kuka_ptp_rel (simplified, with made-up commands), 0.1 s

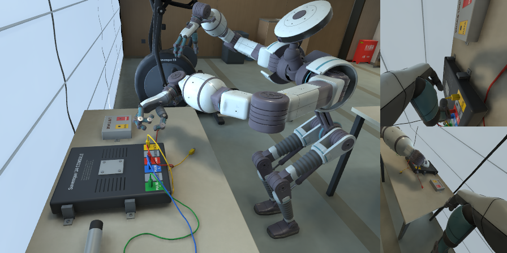R joints 126 82 -57 118 -80 81 -171, 603 -383 289, 0 0 -100, 87 50 0, 119, tips 21 -14 152, 30 130 154, 6 130 154. L joints 129 33 -96 99 27 -102 38, 880 207 125, 14 81 -58, -99 10 -9, 13, tips 24 -35 134, 26 -81 135, 9 -54 92. Torso joints 271. Base. Camera 947 1106 635, -22 -85 -48, -97 22 5

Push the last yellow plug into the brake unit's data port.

R: PTP_REL {A1 0.03, A2 -0.04, A3 0.02, A4 -0.04, A5 0.00, A6 0.05, A7 0.00}
L: PTP_REL {A1 -0.32, A2 2.14, A3 2.13, A4 1.40, A5 3.83, A6 2.56, A7 -0.49}
